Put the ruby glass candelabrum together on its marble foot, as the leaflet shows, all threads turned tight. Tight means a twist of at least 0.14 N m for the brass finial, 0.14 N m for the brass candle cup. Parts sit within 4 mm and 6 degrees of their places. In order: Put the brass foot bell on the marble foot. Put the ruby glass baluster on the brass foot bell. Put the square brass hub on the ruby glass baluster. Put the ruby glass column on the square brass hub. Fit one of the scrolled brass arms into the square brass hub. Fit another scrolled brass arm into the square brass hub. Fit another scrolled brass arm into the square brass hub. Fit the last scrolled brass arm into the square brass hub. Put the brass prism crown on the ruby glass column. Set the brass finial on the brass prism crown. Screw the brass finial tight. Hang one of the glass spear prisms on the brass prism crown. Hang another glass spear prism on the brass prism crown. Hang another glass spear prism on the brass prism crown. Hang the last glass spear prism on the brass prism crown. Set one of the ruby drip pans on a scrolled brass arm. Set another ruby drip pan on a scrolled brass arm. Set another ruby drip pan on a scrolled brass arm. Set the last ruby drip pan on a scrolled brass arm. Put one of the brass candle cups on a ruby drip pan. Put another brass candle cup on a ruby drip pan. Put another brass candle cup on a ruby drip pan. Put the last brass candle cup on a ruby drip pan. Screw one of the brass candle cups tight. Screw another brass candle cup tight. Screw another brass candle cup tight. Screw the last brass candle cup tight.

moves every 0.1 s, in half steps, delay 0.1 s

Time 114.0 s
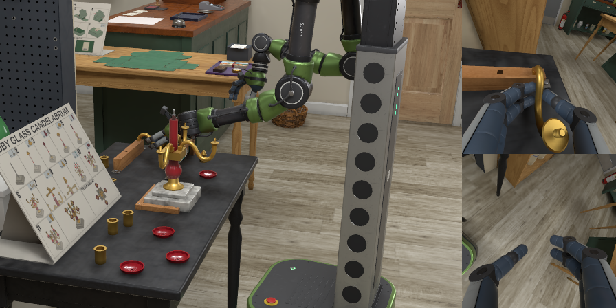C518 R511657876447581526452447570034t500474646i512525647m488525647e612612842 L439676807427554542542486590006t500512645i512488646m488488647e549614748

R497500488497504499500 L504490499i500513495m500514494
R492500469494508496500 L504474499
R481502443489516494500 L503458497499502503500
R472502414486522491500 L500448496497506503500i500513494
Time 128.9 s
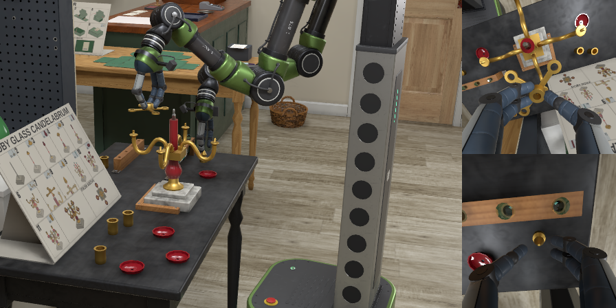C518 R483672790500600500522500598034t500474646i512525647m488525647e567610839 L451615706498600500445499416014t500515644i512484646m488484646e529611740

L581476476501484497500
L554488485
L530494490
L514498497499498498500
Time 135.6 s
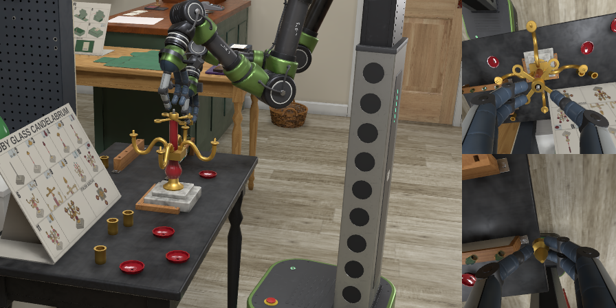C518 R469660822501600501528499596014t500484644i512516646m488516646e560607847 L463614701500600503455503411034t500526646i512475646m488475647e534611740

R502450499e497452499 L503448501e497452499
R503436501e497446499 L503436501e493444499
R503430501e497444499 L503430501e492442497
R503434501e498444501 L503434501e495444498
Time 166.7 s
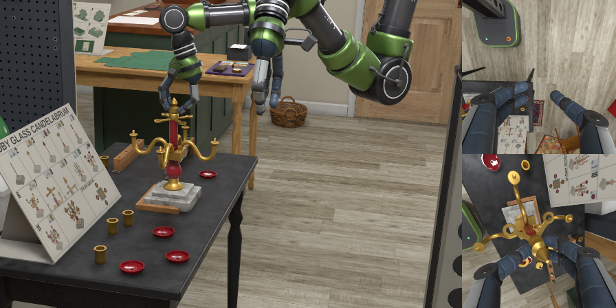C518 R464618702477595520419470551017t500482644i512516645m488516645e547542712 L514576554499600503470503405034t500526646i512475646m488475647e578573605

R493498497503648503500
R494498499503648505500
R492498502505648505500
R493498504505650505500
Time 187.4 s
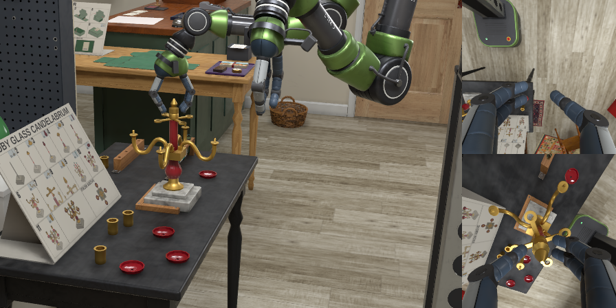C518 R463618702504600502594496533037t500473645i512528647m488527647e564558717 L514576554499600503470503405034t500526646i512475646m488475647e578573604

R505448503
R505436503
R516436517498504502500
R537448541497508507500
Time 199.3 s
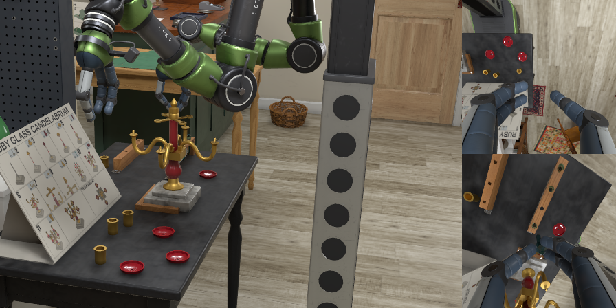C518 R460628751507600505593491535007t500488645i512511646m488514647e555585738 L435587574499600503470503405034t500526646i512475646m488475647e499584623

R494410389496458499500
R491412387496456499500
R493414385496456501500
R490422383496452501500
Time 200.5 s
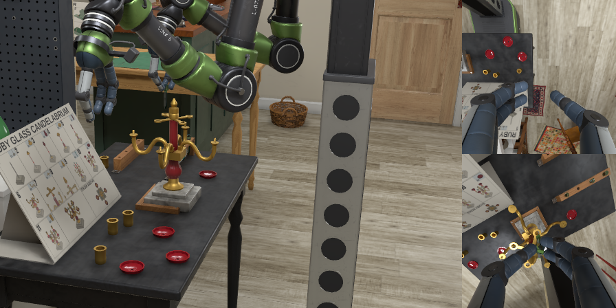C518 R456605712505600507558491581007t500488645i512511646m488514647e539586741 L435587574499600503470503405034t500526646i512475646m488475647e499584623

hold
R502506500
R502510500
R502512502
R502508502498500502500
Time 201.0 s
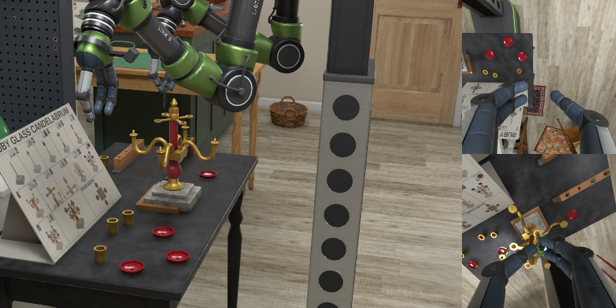C518 R456606711505600507558491581007t500488645i512511646m488514647e540586741 L435587574499600503470503405034t500526646i512475646m488475647e499584623

R502508502
R502510502
R502516502
R502524502
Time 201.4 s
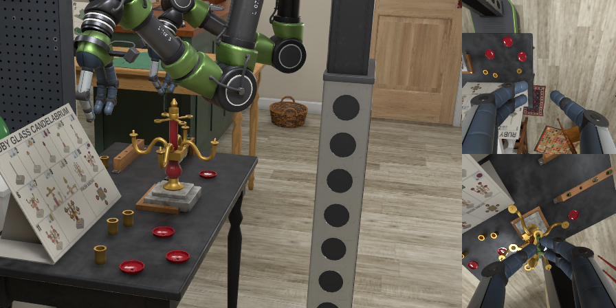C518 R456608711504600507558492581007t500488645i512511646m488514647e541586742 L435587574499600503470503405034t500526646i512475646m488475647e499584623

R502536502
R502544502
R502548502
R502548502
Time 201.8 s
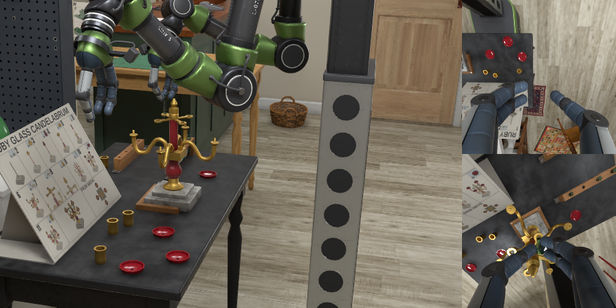C518 R456614712504600507558492581007t500488645i512511646m488514647e543586742 L435587574499600503470503405034t500526646i512475646m488475647e499584623

R502542502
R502536502
R502524502
hold
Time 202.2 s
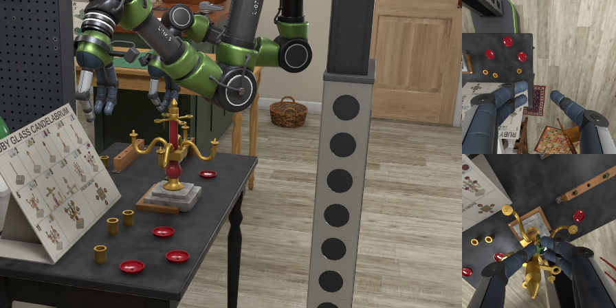C518 R456621712504600507558492581007t500488645i512511646m488514647e545586743 L435587574499600503470503405034t500526646i512475646m488475647e499584623

hold
hold
hold
R502498502t500503499i500498500m500496499
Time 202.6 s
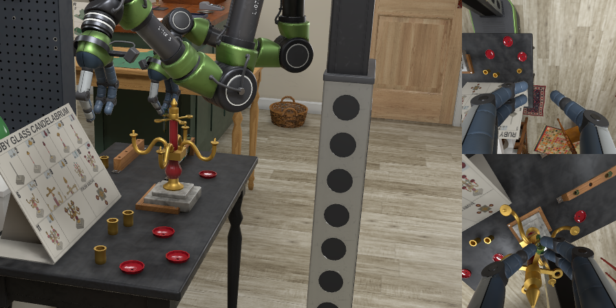C518 R456622712504600507558492581007t500488645i512511646m488514647e546586743 L435587574499600503470503405034t500526646i512475646m488475647e499584623

R502496502t500501500i500499500m500499500
Rt500498500i500502500m500502500
R502494500t500497500i500503500m500503500
R502478500t500496500i500504500m500504500
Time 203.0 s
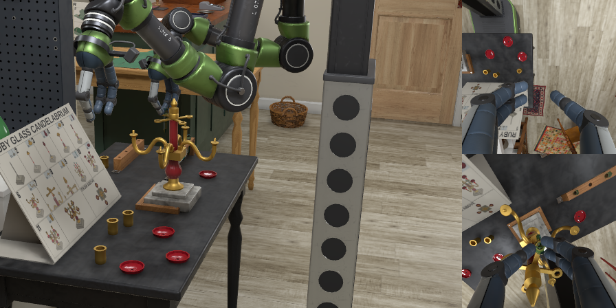C518 R456622712504600507558492581011t500486646i512512646m488516647e545586743 L435587574499600503470503405034t500526646i512475646m488475647e499584623

R503460505t500492500i500509500m500508500
R506450527498510500500m500505499
R510458555496522501500t500494500
R514482589496532501500i500503500
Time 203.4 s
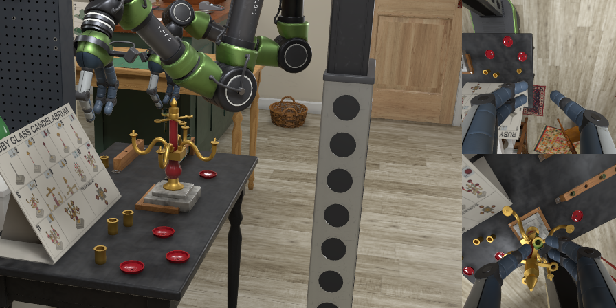C518 R457615715504600506562493579025t500479646i512520646m488521647e545586742 L435587574499600503470503405034t500526646i512475646m488475647e499584623

R518510617498538500500
R519532631500538500500
R520546637502538500500
R522554634504536499500
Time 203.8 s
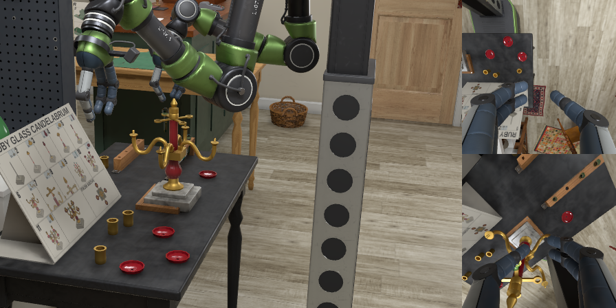C518 R459618735505600503577494564027t500477646i512521647m488522646e553585741 L435587574499600503470503405034t500526646i512475646m488475647e499584623

R520558635504536499500
R521560633504534499500
R519560633504534499500
R521562631506534499500
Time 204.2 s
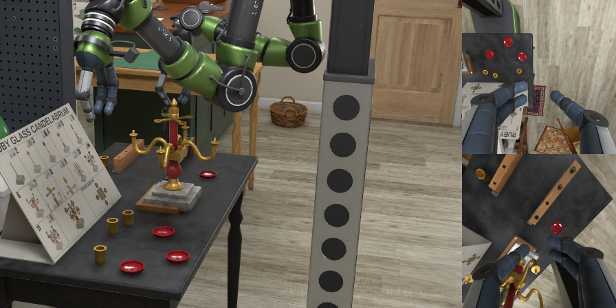C518 R462628756506600503588493547027t500477646i512521647m488522646e555585736 L435587574499600503470503405034t500526646i512475646m488475647e499584623

R521564631506534499500
R521566631506534499500
R519568631504534499500
R518572627504534499500
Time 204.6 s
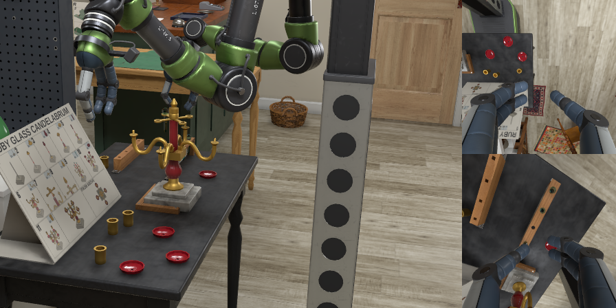C518 R465639778508600503595492529027t500477646i512521647m488522646e550586734 L435587574499600503470503405034t500526646i512475646m488475647e499584623

R517576623502534500500
R518580611502534500500
R515582595500532500500
R512576565500524500500
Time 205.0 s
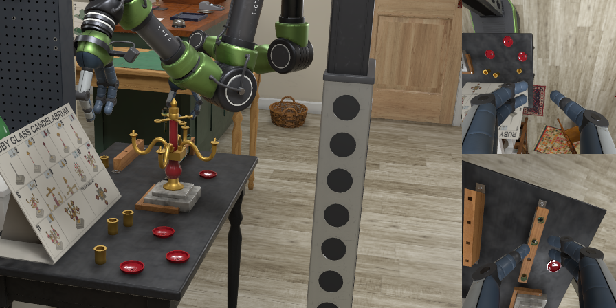C518 R468651796509600501599491510027t500477646i512521647m488522646e543586738 L435587574499600503470503405034t500526646i512475646m488475647e499584623

R508564537500514500500
R503540516
R501520504
hold
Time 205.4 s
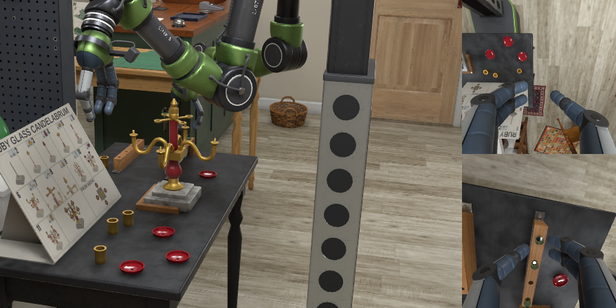C518 R468660801509600500600491504027t500477646i512521647m488522646e540586741 L435587574499600503470503405034t500526646i512475646m488475647e499584623

hold
R502500500
hold
R502508500
R504526499
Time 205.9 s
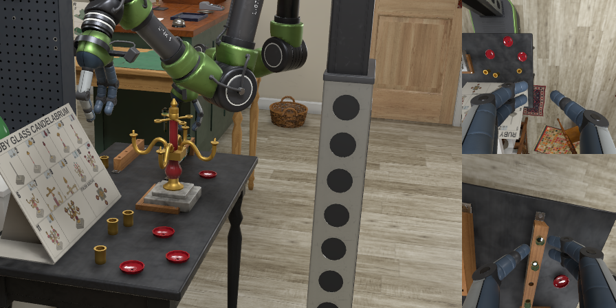C518 R468660801509600501600491504027t500477646i512521647m488522646e540586740 L435587574499600503470503405034t500526646i512475646m488475647e499584623

R504540499
R504544499
R502534500
R502520500
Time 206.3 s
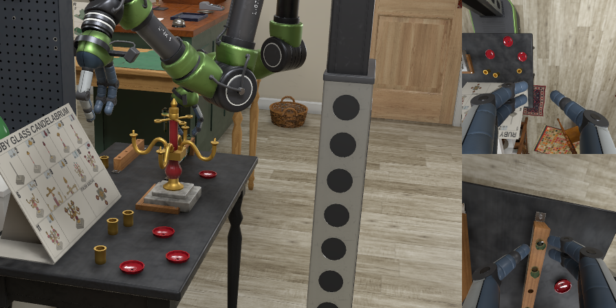C518 R469666801509600500600491504027t500477646i512521647m488522646e539586742 L435587574499600503470503405034t500526646i512475646m488475647e499584623

hold
hold
hold
Rt500505500i500496500m500496500
Rt500506500i500495500m500495500
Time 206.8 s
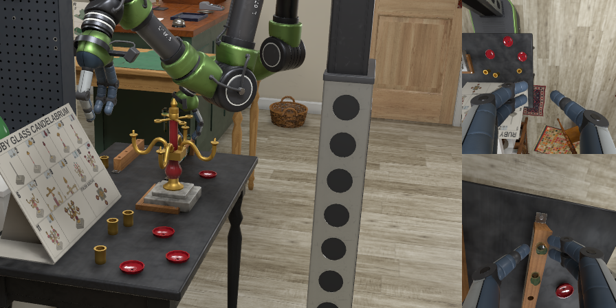C518 R469668801509600501600491504027t500477646i512521647m488522646e539586742 L435587574499600503470503405034t500526646i512475646m488475647e499584623

Rt500506500
Rt500506500i500495500m500495500
Rt500506500i500495500m500495500
Rt500506500i500495500m500495500
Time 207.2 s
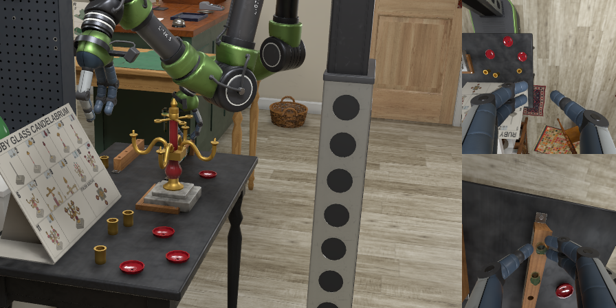C518 R469668801509600501600491504015t500484646i512516647m488516647e539586742 L435587574499600503470503405034t500526646i512475646m488475647e499584623

Rt500506500i500495500m500495500
Rt500501499i500495500m500500499
Ri500495500
Rt500505498i500498499m500496499
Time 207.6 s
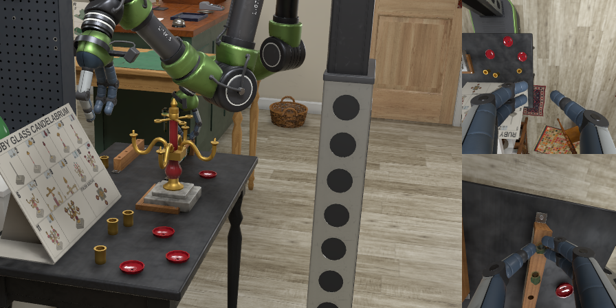C518 R468668801509600501600491504009t500487646i512512647m488515647e539586742 L435587574499600503470503405034t500526646i512475646m488475647e499584623

Rt500509497i500497498m500494499
Rt500510497i500496498m500493499
R502500500m500493498
R504486499
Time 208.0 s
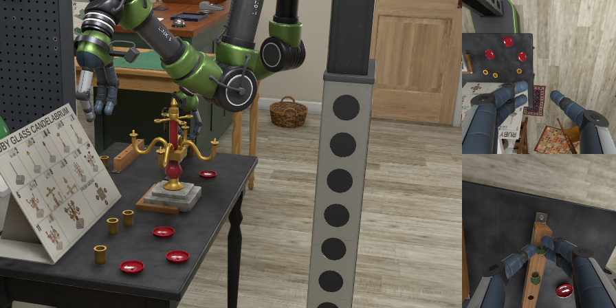C518 R468668801509600501600491504007t500489646i512512647m488515647e539586742 L435587574499600503470503405034t500526646i512475646m488475647e499584623

R504470499i500495498
R504456501
R502448502
R500448502
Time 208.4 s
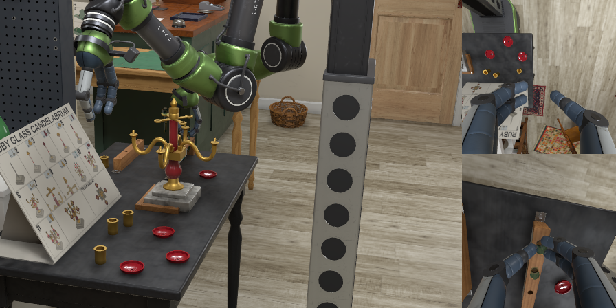C518 R469663801509600501600491504007t500489646i512511646m488514647e540586740 L435587574499600503470503405034t500526646i512475646m488475647e499584623

R500448500
R500448500
R500448498
R497442486502490500500
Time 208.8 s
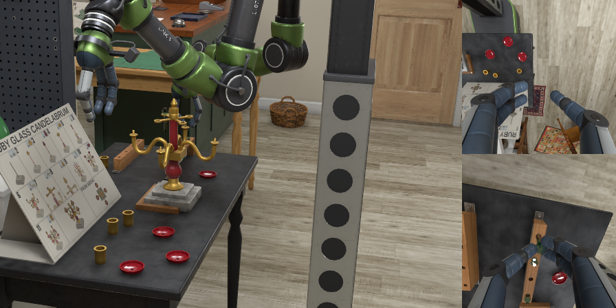C518 R469655801509600501600491504007t500489646i512511646m488514647e541586739 L435587574499600503470503405034t500526646i512475646m488475647e499584623

R493436469504480499500
R487428441506464501500
R479424416506456501500
R475424397506450501500
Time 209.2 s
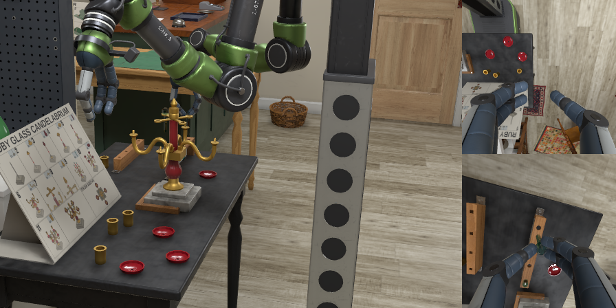C518 R467644795508600505598491516007t500489646i512511646m488514647e544586737 L435587574499600503470503405034t500526646i512475646m488475647e499584623

R472428385504450501500
R473434381502450502500
R473438379502450502500
R473440379502452502500
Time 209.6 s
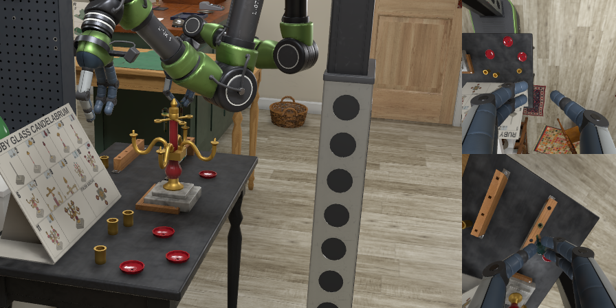C518 R462632777506599510590490543007t500489646i512511646m488514647e549586736 L435587574499600503470503405034t500526646i512475646m488475647e499584623

R473440377500452502500
R473442377501452504500
R472442375501450504500
R474444375501450504500
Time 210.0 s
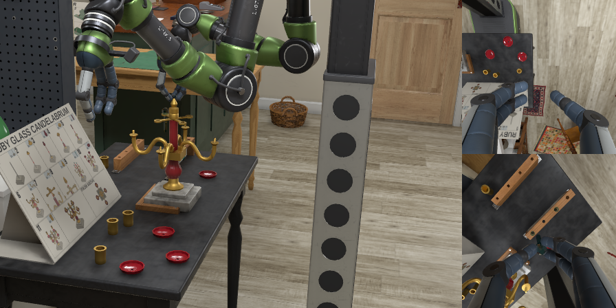C518 R457622756501599513575490566007t500489646i512511646m488514647e551586738 L435587574499600503470503405034t500526646i512475646m488475647e499584623

R474444375500452502500
R476444374500452502500
R478444374498452502500
R482446373498450500500
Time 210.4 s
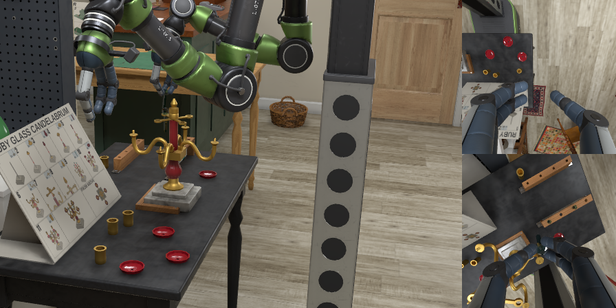C518 R453613736496599515554490584007t500489646i512511646m488514647e545586741 L435587574499600503470503405034t500526646i512475646m488475647e499584623

R486446372498450498500
R494450372497448497500
R504456370496448491500t500507498m500492497
R513468374495446487500
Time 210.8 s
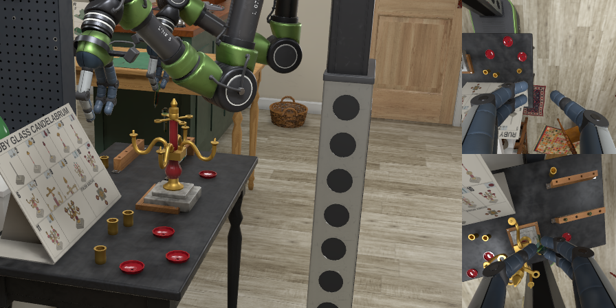C518 R451605715493599513528490595007t500489646i512511646m488514647e534586740 L435587574499600503470503405034t500526646i512475646m488475647e499584623

R517482383494448483500
R515504413495458485500
R511522446495472489500
R507524476
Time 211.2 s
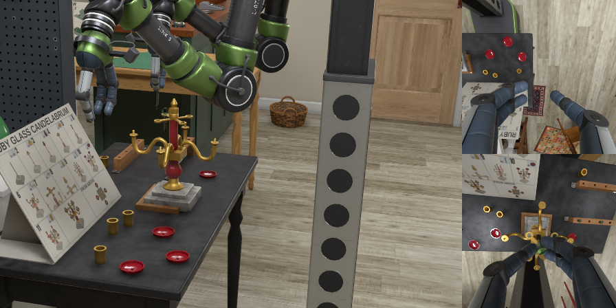C518 R453603697498600510500490600007t500489646i512511646m488514647e526585736 L435587573499600503470503405034t500526646i512475646m488475647e499584623

hold
hold
hold
hold
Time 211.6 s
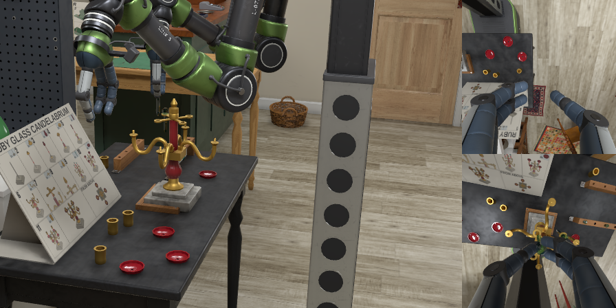C518 R453605695500600509496491600007t500489646i512511646m488514647e526585736 L435587574499600503470503405034t500526646i512475646m488475647e499584623

R502504502
R502510502502500500500
R502512502
hold
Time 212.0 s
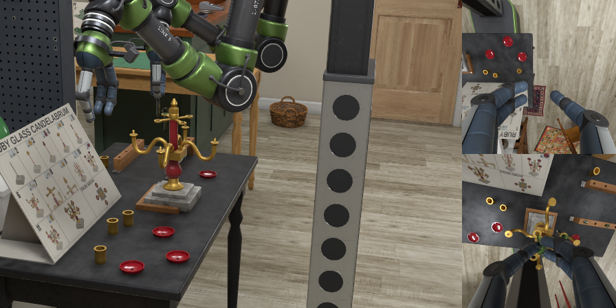C518 R453607695500600509496491599007t500489646i512511646m488514647e526585736 L435587574499600503470503405034t500526646i512475646m488475647e499584623

R502508502
R502510502
R502516502
R502524502
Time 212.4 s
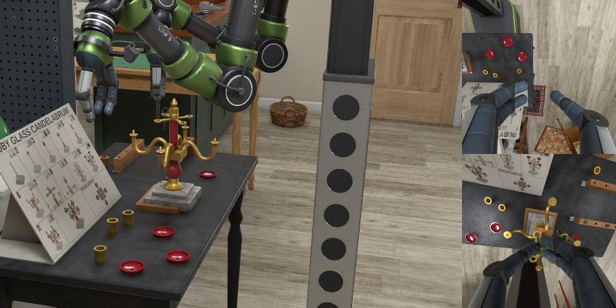C518 R453608695500600509496491599007t500489646i512511646m488514647e527585736 L435587574499600503470503405034t500526646i512475646m488475647e499584623

R502534502
R502544502
R502548502
R502548502
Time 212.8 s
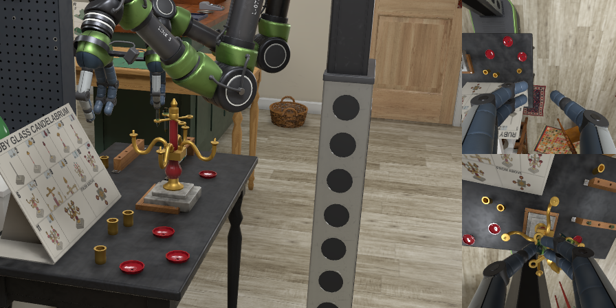C518 R453615695500600510496490599007t500489646i512511646m488514647e529586737 L435587574499600503470503405034t500526646i512475646m488475647e499584623

R502544502
R502536502
R505522503
hold
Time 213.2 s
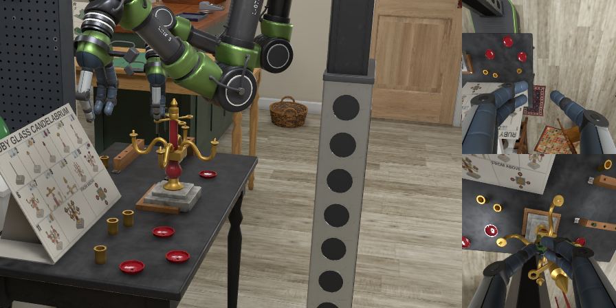C518 R453621695500600510496490599007t500489646i512511646m488514647e531586738 L435587574499600503470503405034t500526646i512475646m488475647e499584623

hold
R502500502
hold
hold
Rt500504498i500498499m500496498 L503504524500506500500t500499500m500501500
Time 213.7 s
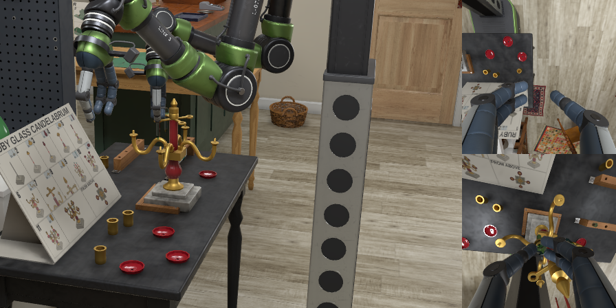C518 R453622695500600509496491599007t500489646i512511646m488514647e531586738 L435587574499600503470503405034t500526646i512475646m488475647e499584623

R502496502t500499500i500499500m500499500 L505510548500514500500t500494498i500504499m500504499
Rt500498500i500502500m500502500 L504520583500524498500t500497500i500503500m500504500
R502492502t500497500i500503500m500503500 L505526607502530498500t500496499i500503499m500503499
R502478502t500497500i500505500m500504500 L505530626502536498500t500491497i500507498m500507498
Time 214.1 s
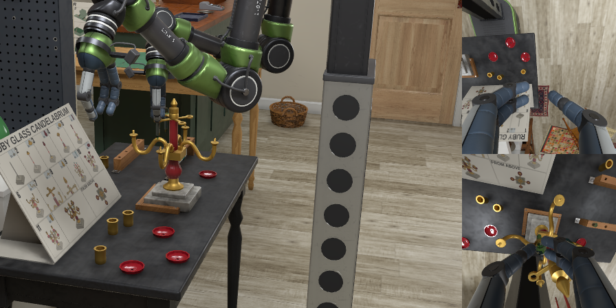C518 R453621695500600510496490599011t500486646i512513646m488516647e531586738 L435590584501600503460503409027t500522645i512478646m488478646e504586628

R503458505t500491500i500509500m500508500 L505532634502538498500t500499500i500501500m500501500
R501440522502510502500t500491499 L504534638502540498500t500494498i500505499m500505499
R501434549504520501500m500503500 L504534638502538498500t500502501i500499501m500499501
R503442585508532500500t500497499 L504536638503538497500t500504502i500499501m500498501
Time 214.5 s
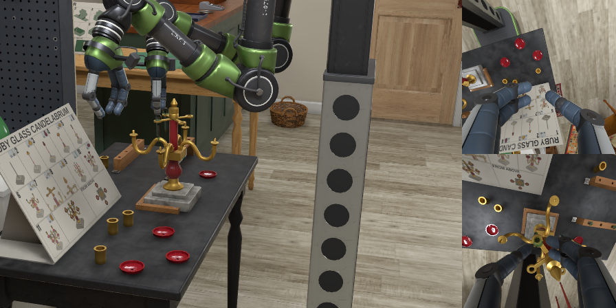C518 R453614698500599510500490599027t500478646i512521646m488523647e530586738 L435595606503600502441504420018t500517643i512481645m488482645e515586633

R508456617510540500500 L504534638503538497500
R512474637514544499500 L504534638503538497500
R516484644516546498500 L505534640502536498500
R518492646518544498500t500501500 L507534640502536498500
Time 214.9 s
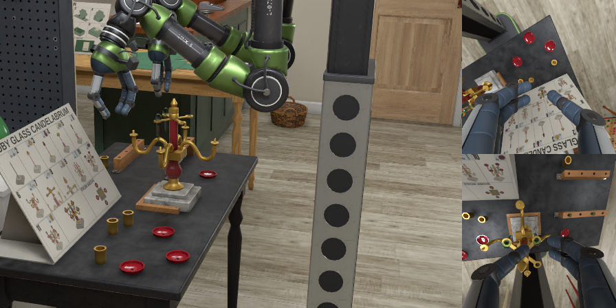C518 R454608718503599516523484596028t500477645i512522647m488522647e534586740 L436601629506600502425505434025t500522646i512480646m488479646e521586633

R520496645518544496500 L505534640503536497500
R520498647518542498500 L504534638503536497500
R522500647518542498500 L504534638503536497500
R522500647518542498500 L504534638502534498500
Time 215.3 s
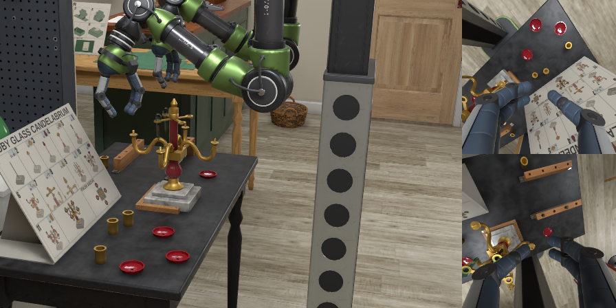C518 R457607742509597523546475586027t500478645i512522647m488522647e538586741 L436607652508600501413507451025t500522646i512480646m488479646e521586631

R522502645518542498500 L506534638502534498500
R522502647518542500500 L506536638503534497500
R522502647518540500500 L506536638503534497500
R522502647518540500500 L506536638504534499500
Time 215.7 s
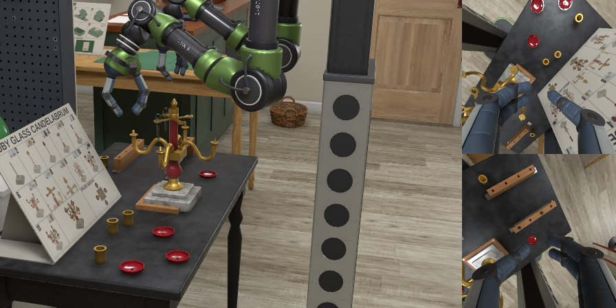C518 R461607766516594528564468570027t500478645i512522647m488522647e538586741 L437613674509600499405508469025t500522646i512480646m488479646e515586634

R522502645520540500500 L509536639504534499500
R521502641518540500500 L510536639504534499500
R519502633518538500500 L512538637504534499500
R517502611515532501500 L514540636504534499500
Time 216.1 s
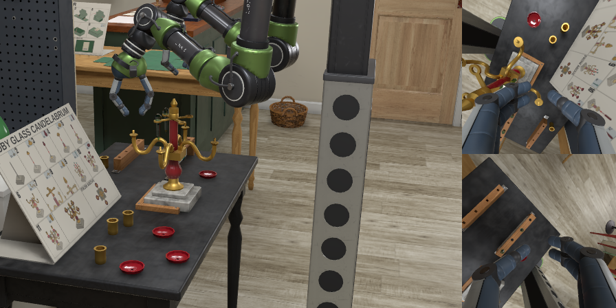C518 R464608790524592533578462550027t500478645i512522647m488522647e534586744 L439619697510600498401509488025t500522646i512480646m488479646e509586641

R512500583513524501500 L517544633504532499500
R508500547 L523548632504532499500
R505498521 L530552626506532499500
L538556623506532501500
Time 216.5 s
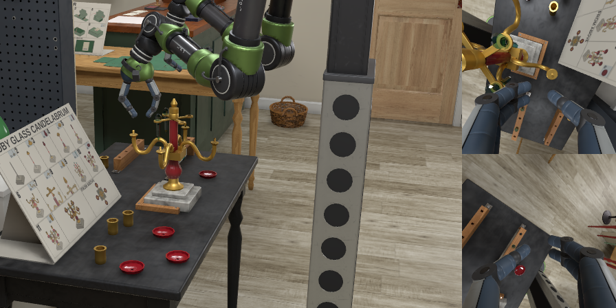C518 R466608801527590534583460540027t500478645i512522647m488522647e532586746 L442627719510599497401510507025t500522646i512480646m488479646e504584650

L543560618506532501500
L548566614506532501500
L550570612504532499500
L551576608504532499500
